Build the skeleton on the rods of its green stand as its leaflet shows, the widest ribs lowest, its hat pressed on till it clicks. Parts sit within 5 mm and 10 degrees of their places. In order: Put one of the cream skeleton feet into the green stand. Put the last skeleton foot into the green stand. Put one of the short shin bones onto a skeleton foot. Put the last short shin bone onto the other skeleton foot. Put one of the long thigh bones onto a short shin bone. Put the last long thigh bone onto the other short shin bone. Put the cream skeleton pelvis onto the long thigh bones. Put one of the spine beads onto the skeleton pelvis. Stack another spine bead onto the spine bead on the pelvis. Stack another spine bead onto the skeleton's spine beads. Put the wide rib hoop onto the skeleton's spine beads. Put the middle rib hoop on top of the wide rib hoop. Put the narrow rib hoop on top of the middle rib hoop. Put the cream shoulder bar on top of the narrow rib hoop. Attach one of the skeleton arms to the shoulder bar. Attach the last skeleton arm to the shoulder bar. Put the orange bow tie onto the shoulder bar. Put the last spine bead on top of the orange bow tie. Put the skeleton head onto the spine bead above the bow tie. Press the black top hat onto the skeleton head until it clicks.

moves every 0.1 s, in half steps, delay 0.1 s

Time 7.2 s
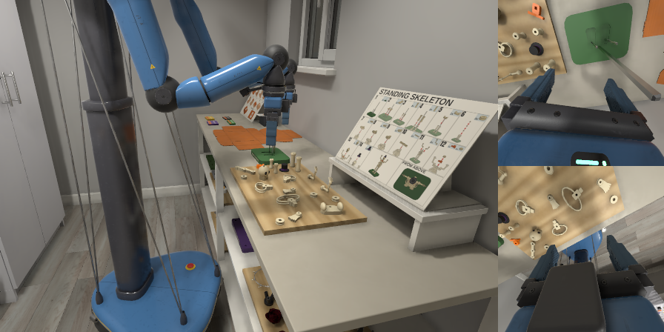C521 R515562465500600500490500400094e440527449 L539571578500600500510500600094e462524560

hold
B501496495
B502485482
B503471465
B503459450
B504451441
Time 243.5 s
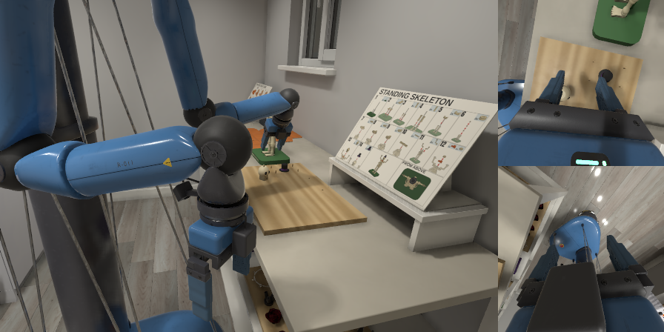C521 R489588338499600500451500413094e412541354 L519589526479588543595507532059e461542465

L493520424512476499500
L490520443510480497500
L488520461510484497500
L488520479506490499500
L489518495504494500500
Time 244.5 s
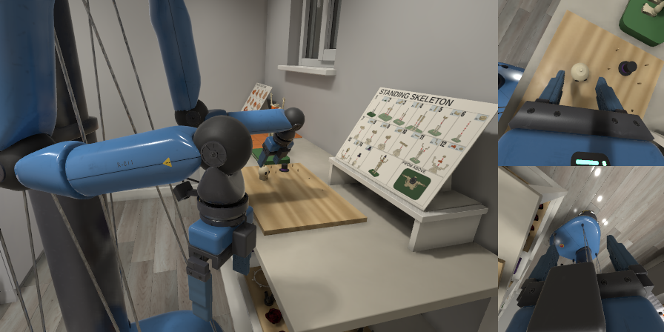C521 R489588338499600500451500413094e412541354 L516597509471582549586500551059e456543460

hold
L498504502
L495512507498502500500
L489524511
L488534517500502498500
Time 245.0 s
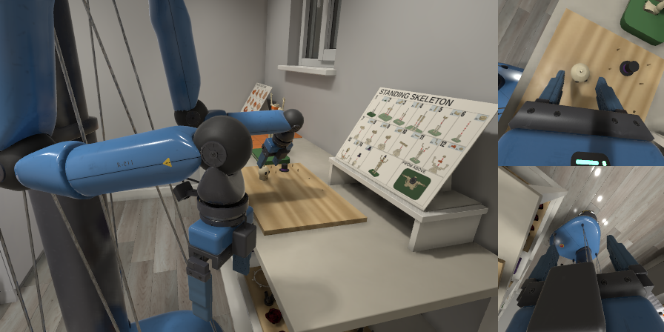C521 R489588338499600500451500413094e412541354 L515599510471583548587501550059e456543460

L488536519500502498500
L488534517
L489526515
L493518511
L497510506
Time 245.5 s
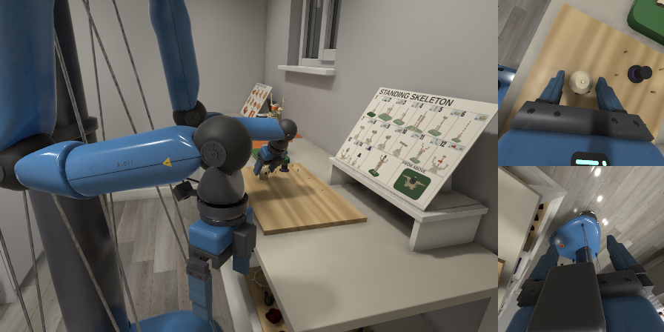C521 R489588338500600500451500413094e412541354 L512608515472583548587500549059e455543460

L498504504
hold
L500500500
L500500498500500500460
L500500500500500500460
L500500500500500500460
hold
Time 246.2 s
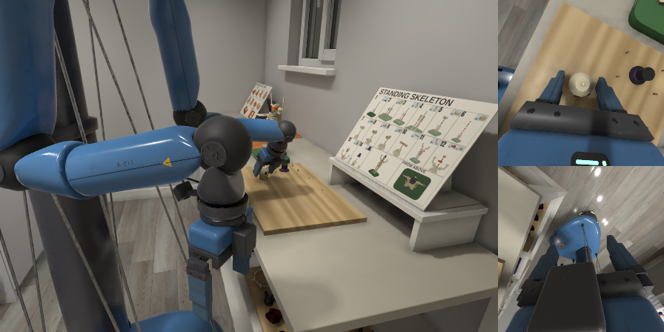C521 R489588338499600500451500413094e412541354 L512609516473583548587500549059e455543460

L500500500500500500460
L500500500500500500460
L500500500500500500490
L500500500500500500490
L500500500500500500490
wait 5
L500490500
L500482500
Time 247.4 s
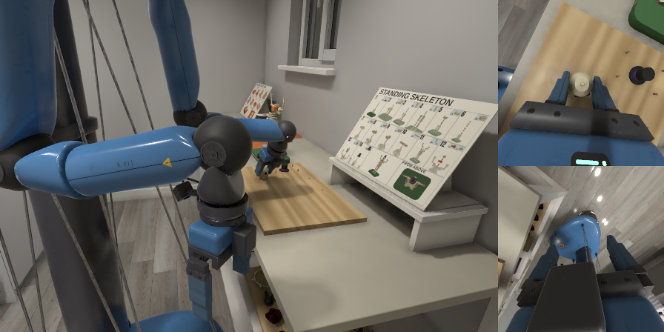C521 R489588338499600500451500413094e412541354 L512609516472583548587500549042e455543460

L500470502500494496500
L501462506499484492500
L503468514498468484500
L506478522496454474500
L505482528495446472500
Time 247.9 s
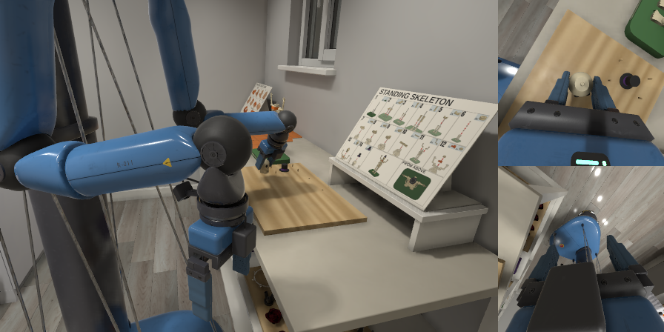C521 R489588338500600500451500413094e412541354 L512602517473585544580494560042e455543461

L507482529497442472500
L507482529495442472500
L507480529495442472500
L507478531496442474500
L507478533496442474500
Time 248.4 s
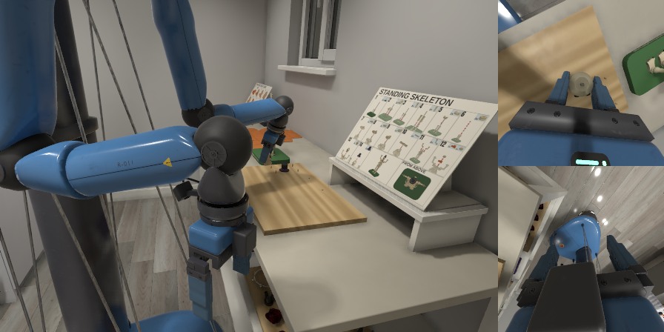C521 R489588338499600500451500413094e412541354 L514597525478594526533482593042e460542466

L509476535496440474500
L510472537494440476500
L510470539492442477500
L510468541492442477500
L510466541492440479500
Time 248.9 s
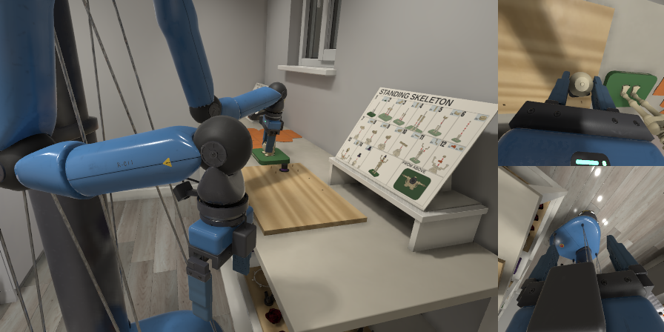C521 R489588338499600500451500413094e412541354 L516590535491599511473487596042e464540474

L508464543490440479500
L506460546490440479500
L506458546488440479500
L505458548486440481500
L503458548486440483500
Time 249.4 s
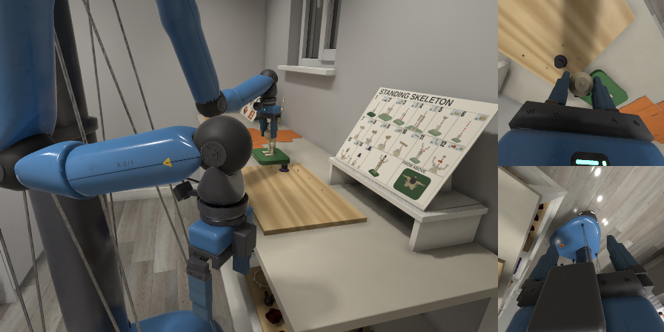C521 R489588338499600500451500413094e412541354 L519580547508600500424506565042e467537484

L501458548486440483500
L501458548485440485500
L499460548483440486500
L499460548483440486500
L498462546481440488500
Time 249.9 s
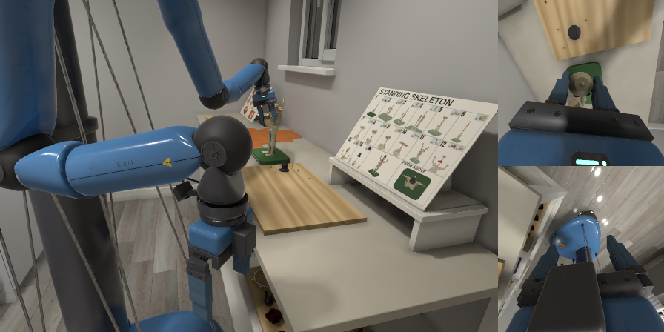C521 R489588338499600500451500413094e412541354 L519569561524597495404525511042e468532496

L496462547481440490500
L494462547479440490500
L496462545479440488500
L496464543477442490500
L494466543475444490500
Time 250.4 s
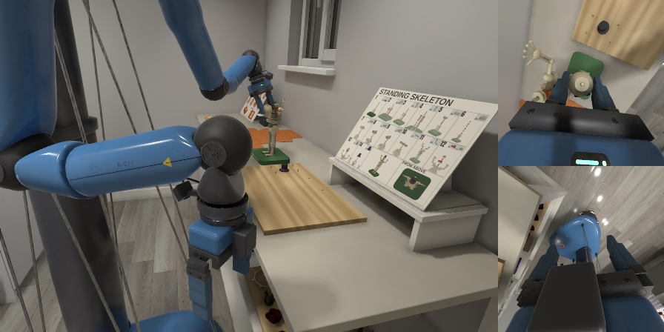C521 R489588338499600500451500413094e412541354 L519558574538592494418531452042e467526506

L494466541477446490500
L495468537477450492500
L497468536477452492500
L497470534477454492500
L499472530477458492500
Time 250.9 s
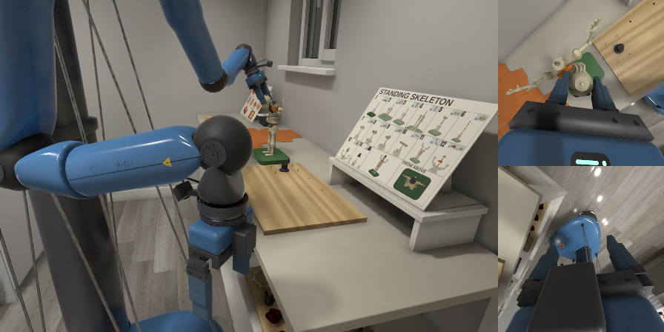C521 R489588338499600500451500413094e412541354 L517549585548587495455520413042e465520515

L501474528479462494500
L506476524481468494500
L512480521485472493500
L515488515489480495500
L517494508494488499500
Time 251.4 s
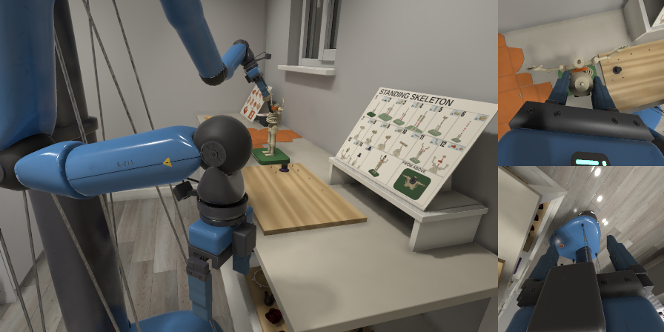C521 R489588338500600500451500413094e412541354 L519543592555583497488504401042e465515520

L512496503496494500500
L508498499
hold
hold
hold
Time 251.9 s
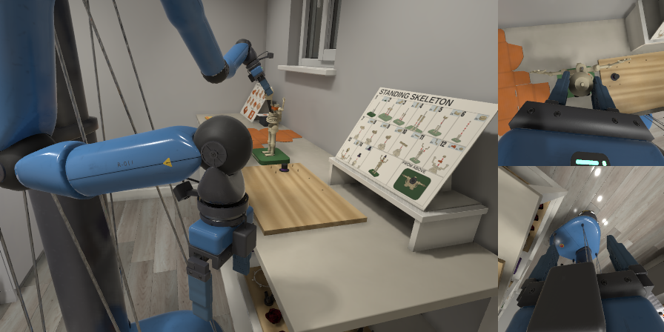C521 R489588338499600500451500413094e412541354 L522542593556583497494500400042e466513521

L510500499
L520500496
L530498495500498500500
L534498497
L530500495
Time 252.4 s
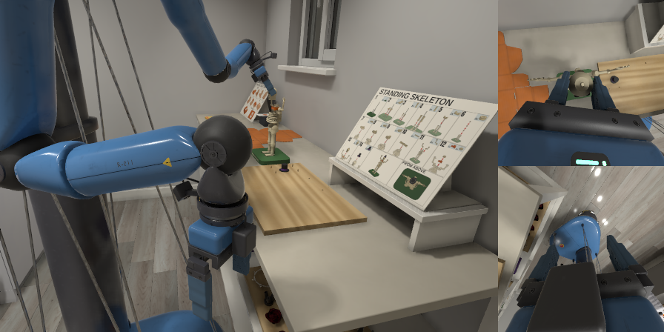C521 R489588338499600500451500413094e412541354 L527542592556583497495500400042e468513521

L520504496
L510510497
L504512500
L500510500
L500506500
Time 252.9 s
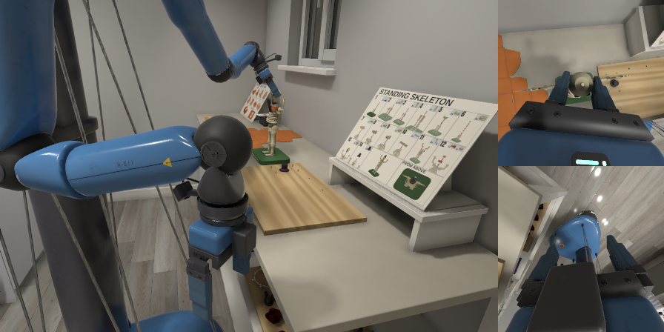C521 R489588338499600500451500413094e412541354 L531544592556583497495500400042e470513521

hold
hold
hold
L498506500
L498510500
L500510500
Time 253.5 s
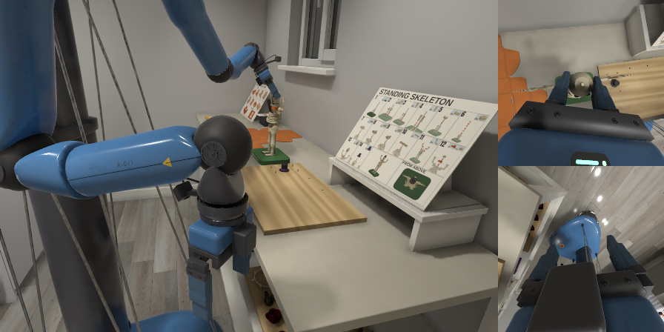C521 R489588338499600500451500413094e412541354 L530546592556583497495500400042e470513520

L500506500500500500511
hold
hold
hold
hold
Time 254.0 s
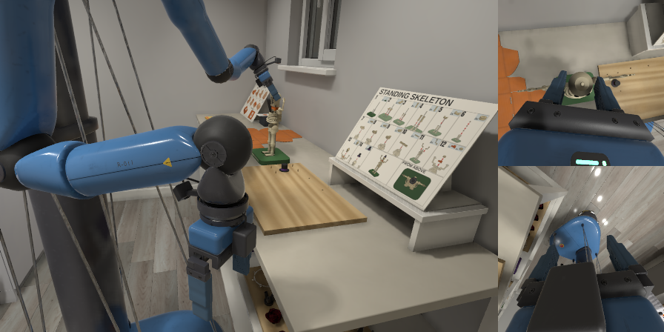C521 R489588338499600500451500413094e412541354 L530547592556583497495500400053e470513520

hold
L494492501
L488482499
L480470500
L470464499500502500500
L455482490507508505500
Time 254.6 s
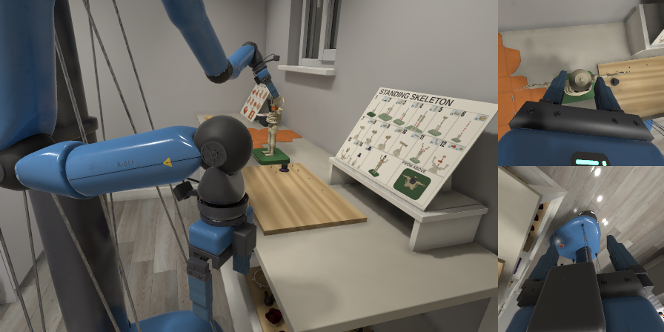C521 R489588338499600500451500413094e412541354 L528544592556583497495500400053e469513520

L442510479511516511491
L435536470513522515500
L432550462518526516500
L445562449518530520500
L466570437516534525500
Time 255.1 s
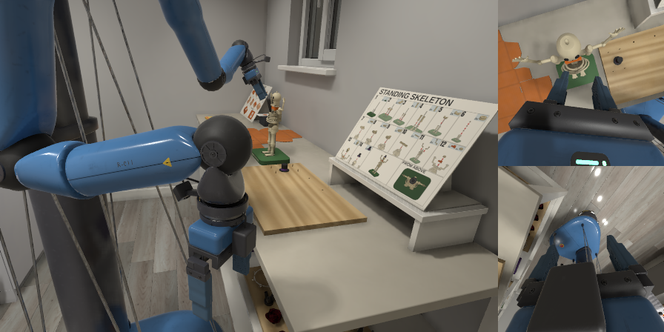C521 R489588338499600500451500413094e412541354 L512548586547588499479510403044e463521514

L499572432514534525500
L530568431512532523500
L550562433512530521500
L560558436512528519500
L566552435512526519500
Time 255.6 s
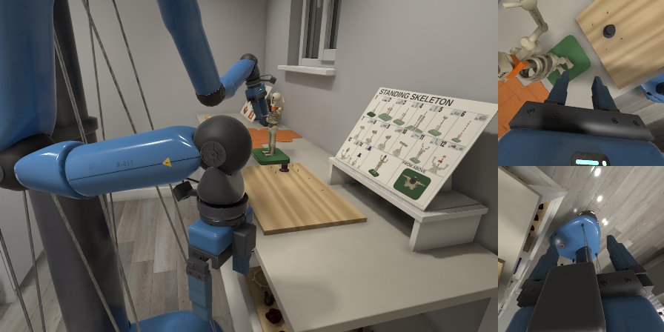C521 R489588338499600500451500413094e412541354 L514566568527596501448515416044e465531498

L566548435514526517500
L562548434516528517500
L556550430518530516500
L550550431520536518500
L540550436522540522500
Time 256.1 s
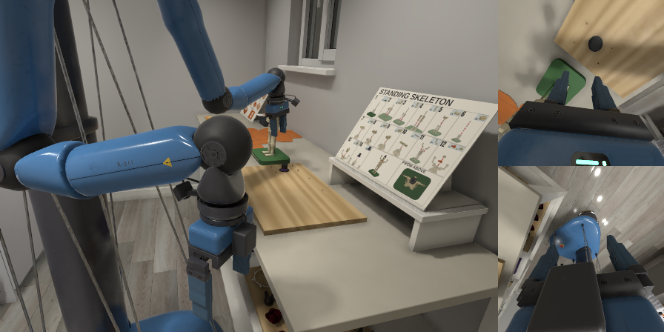C521 R489588338499600500451500413094e412541354 L531581549511599510425515436044e472535485

L523548448522544524500
L510544461522546524500
L502540478518540522500
L497536490514532519500
L496532498509520511500
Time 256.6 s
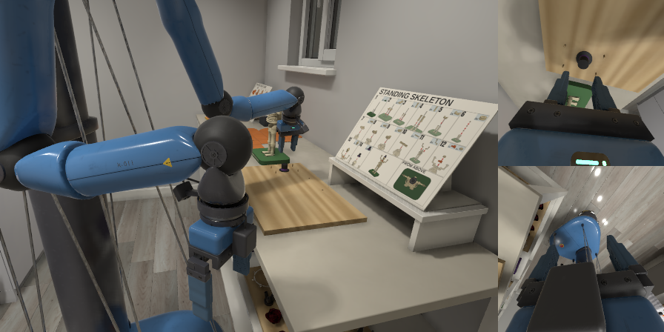C521 R489588338499600500451500413094e412541354 L537594537497596528404505473044e473538475

L498526500505510506500
L498514502
L500506502
L500502502
hold
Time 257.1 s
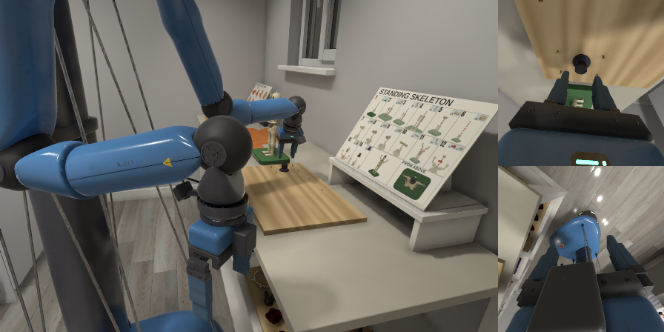C521 R489588338499600500451500413094e412541354 L536599537494594533401500483044e473538474

hold
L498506502
L498516504
L499528506
L499538510502500500500
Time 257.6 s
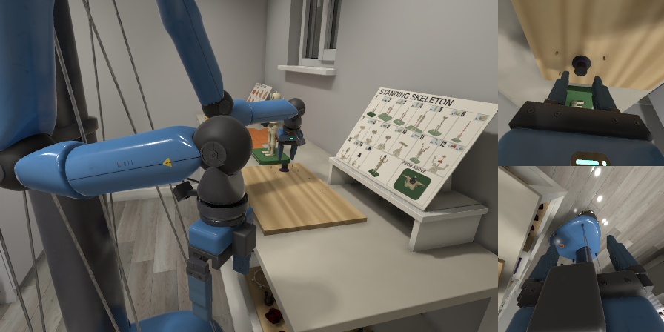C521 R489588338500600500451500413094e412541354 L536602538494594533401500483044e473538474

L499542512
L499538512
L497530510
L497520508
L499510506
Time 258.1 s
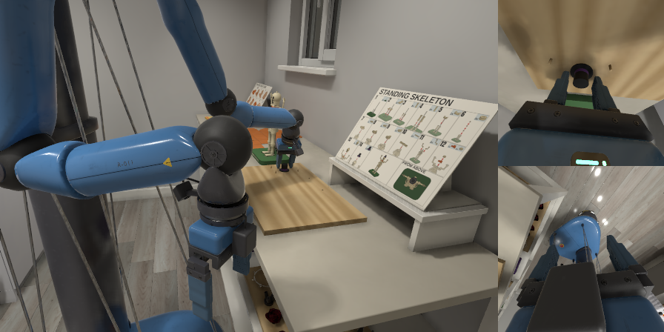C521 R489588338499600500451500413094e412541354 L536612540494594534401500483044e475536477

L500506502
L500502500
hold
L500500500500500500460
L500500500500500500460
L500498500500500500460
hold
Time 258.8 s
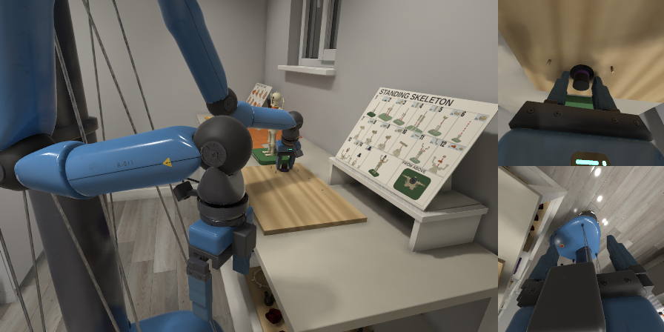C521 R489588338499600500451500413094e412541354 L536614541494594534401500483044e476536478

L500500500500500500463
hold
hold
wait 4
L498492500
L498482500
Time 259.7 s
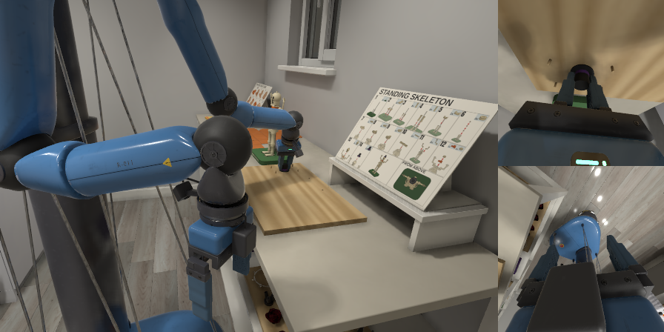C521 R489588338499600500451500413094e412541354 L536613541494594534401500483026e476536478

L495466509
L490452521
L478444542498498500500
L466444560498496500500
L456444569500496500500
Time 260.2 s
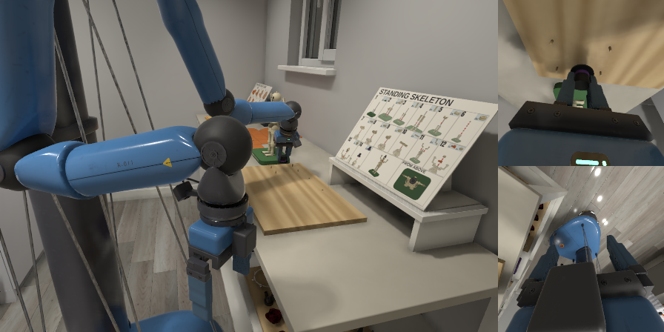C521 R489588338499600500451500413094e412541354 L533603546494594533402500483026e474536478

L449442571500496502500
L442440570500496502500
L440440568500496502500
L438438564500494502500
L438434564502494500500
